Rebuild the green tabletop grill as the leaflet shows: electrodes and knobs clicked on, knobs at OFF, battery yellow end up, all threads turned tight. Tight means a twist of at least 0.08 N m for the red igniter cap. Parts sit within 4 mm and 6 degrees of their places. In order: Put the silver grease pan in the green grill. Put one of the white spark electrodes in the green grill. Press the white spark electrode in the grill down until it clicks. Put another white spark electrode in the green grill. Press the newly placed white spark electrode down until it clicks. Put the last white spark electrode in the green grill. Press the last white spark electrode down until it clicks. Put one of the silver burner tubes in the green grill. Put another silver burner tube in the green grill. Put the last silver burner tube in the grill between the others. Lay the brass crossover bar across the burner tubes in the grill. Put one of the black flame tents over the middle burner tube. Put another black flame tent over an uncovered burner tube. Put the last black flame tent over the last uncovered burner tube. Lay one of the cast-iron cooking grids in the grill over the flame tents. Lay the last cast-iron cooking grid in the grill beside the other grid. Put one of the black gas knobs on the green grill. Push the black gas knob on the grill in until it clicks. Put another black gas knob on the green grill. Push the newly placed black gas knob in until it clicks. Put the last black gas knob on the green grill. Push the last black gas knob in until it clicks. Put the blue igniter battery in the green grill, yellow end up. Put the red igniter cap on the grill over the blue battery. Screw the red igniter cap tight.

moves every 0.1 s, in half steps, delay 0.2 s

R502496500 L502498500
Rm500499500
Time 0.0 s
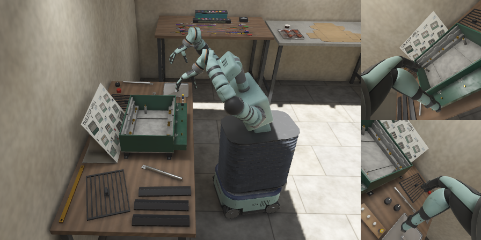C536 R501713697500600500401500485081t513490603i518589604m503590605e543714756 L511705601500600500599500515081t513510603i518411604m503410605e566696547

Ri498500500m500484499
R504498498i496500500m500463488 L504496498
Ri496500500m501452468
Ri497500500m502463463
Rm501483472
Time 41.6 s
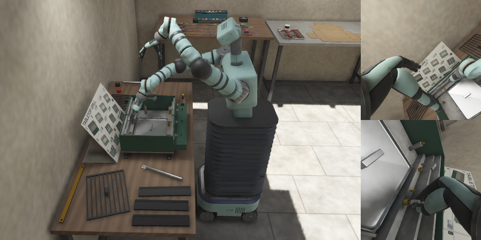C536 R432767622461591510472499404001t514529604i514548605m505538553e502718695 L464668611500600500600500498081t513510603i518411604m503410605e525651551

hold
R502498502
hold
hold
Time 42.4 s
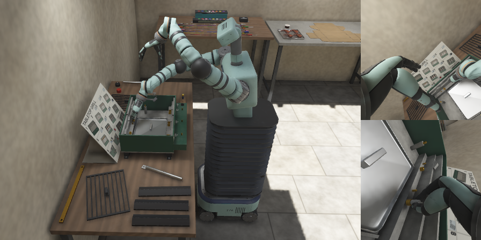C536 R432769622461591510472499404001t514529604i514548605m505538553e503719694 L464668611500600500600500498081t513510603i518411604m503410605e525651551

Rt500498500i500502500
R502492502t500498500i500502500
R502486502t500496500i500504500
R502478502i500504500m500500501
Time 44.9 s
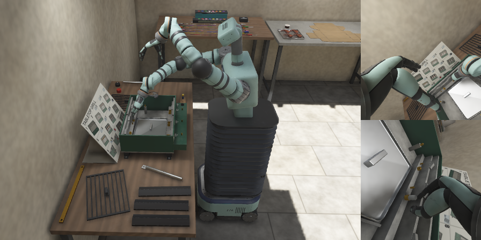C536 R434764626460591509472497404011t513522604i513555604m505537562e502717700 L465667611500600500600500498081t513510603i518411604m503410605e525651552

Ri500503502
hold
Ri500504502
R497526508i500505502
R497524508
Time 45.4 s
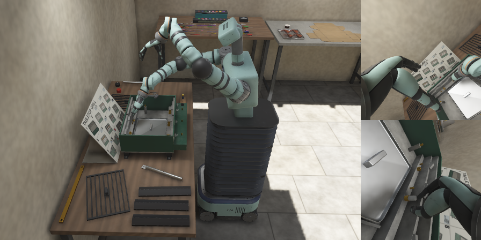C536 R434764625459591508472496404011t513522604i513554605m505537562e502718700 L465667611500600500600500498081t513510603i518411604m503410605e525651552

R499514508i500506502
R501504506
R501494504
R502486502i501504501
R504486501
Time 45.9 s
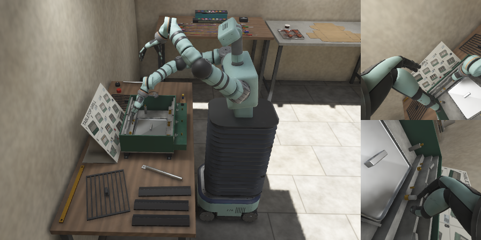C536 R434764626460591509472497404012t513522604i512556605m505537562e502717701 L465668611500600500600500498081t513510603i518411604m503410605e524652552

R506488501i500499500
Ri500497499
Ri500496499
hold
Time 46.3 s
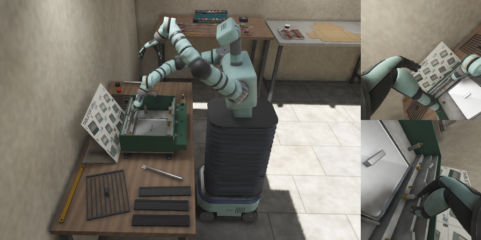C536 R433763626461591510472499404014t513522604i513560607m505537562e502716701 L464668611500600500600500498081t513510603i518411604m503410605e525651552

Li499500500m500506500
Li498500500m500528495
Li496500500m501547477
Li496500500m501544463
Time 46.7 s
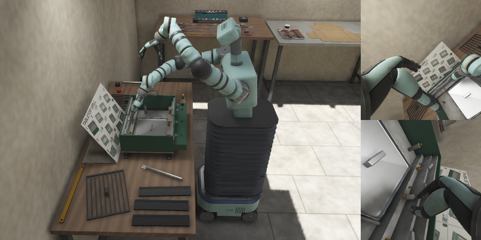C536 R434762626461591510472499404012t513522604i513557606m505537562e502716701 L464668611500600500600500498081t513510603i518411604m503411605e525651552

Lm503525466
Lm502508480
Lm500502493
Lm500501495
